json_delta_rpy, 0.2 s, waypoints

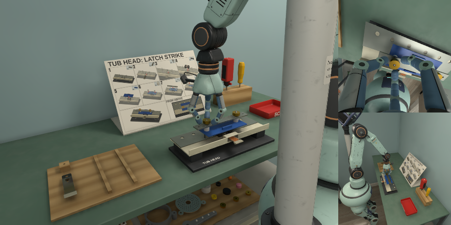R 309 78 114, 0 1 -100, -17 -99 -1, 33, tips 0 -24 146, 21 12 147, -21 13 146. Base. Camera -227 493 422, 82 -43 -39, -48 -88 -4

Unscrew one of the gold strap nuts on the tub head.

{"arm": {"position": {"x": 0.0, "y": 0.0, "z": 0.2}, "rotation": {"roll": 0.0, "pitch": 0.0, "yaw": -29.4}, "grip": 0.17, "thumb": {"thumb_x": 0.0, "thumb_y": 5.0, "thumb_z": 0.0}, "index": {"index_x": -4.0, "index_y": -3.0, "index_z": 0.0}, "middle": {"middle_x": 3.0, "middle_y": -3.0, "middle_z": 0.0}}}
